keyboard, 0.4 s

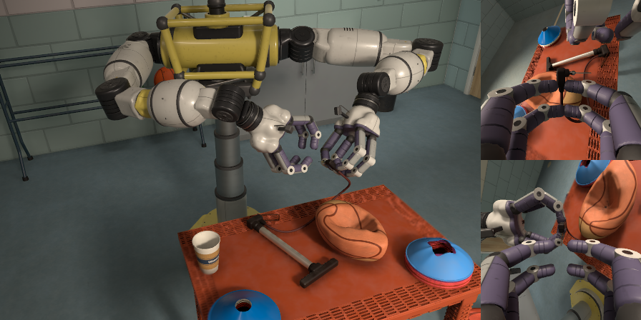R 192 667 1182, 73 65 22, -42 67 -61, 26, tips 29 -26 211, 29 26 211, -29 26 211, -29 -25 211. L 295 727 1147, -41 67 -62, -50 40 77, 10, tips 30 18 211, 29 -17 211, -29 -1 207, -29 17 208. Camera 1639, -2 50 87, 100 4 0

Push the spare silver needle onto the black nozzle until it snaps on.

R> a54 r62 s6 L> d13 f10 w5 i4 q5 l1 x10
